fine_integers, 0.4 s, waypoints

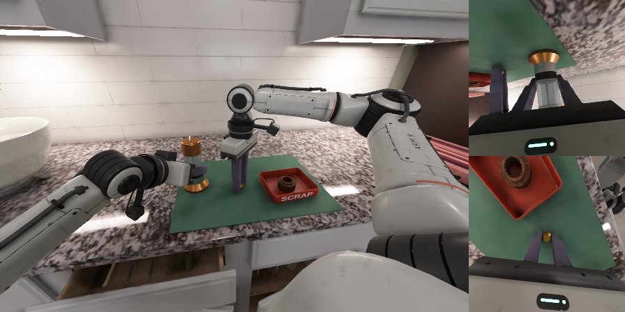R 411 -376 20, 0 0 -100, -24 97 0, 26. L 522 -291 69, 39 -78 -50, 89 45 0, 52. Base. Head -46 29. Camera 133 -65 351, 61 -63 -48, -72 -70 0
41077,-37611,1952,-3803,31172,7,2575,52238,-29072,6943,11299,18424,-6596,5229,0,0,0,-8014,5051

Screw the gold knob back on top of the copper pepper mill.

41056,-37575,2552,-3935,31155,4,0,52273,-29038,6762,11289,18460,-6606,4041,5,-2,0,-8006,5051
